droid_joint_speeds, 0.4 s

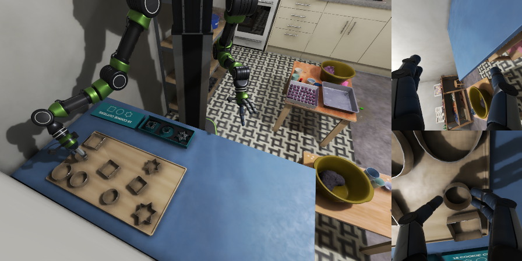R joints 43 37 55 40 -98 84, 558 -572 832, 0 0 -100, -54 -84 0, 52, tips 0 -35 145, 12 34 147, -12 34 147. L joints 9 -35 140 0 -73 -1, 422 273 941, 94 14 -32, -31 -5 -95, 126, tips 0 75 145, 12 -74 147, -12 -74 147. Torso joints 614. Base. Camera 1058 -22 1612, -64 3 -77, 3 100 1

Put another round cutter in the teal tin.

[0.00, -0.01, 0.08, 0.01, -0.05, 0.04, 0.74, 0.000, 0.020, -0.002, 0.000, -0.015, -0.002, 0.000, -0.015, -0.002, 0.00, 0.00, 0.00, 0.00, 0.00, 0.00, 0.00, 0.000, 0.000, 0.000, 0.000, 0.000, 0.000, 0.000, 0.000, 0.000, 0.000, 0.000, 0.000, 0.000]
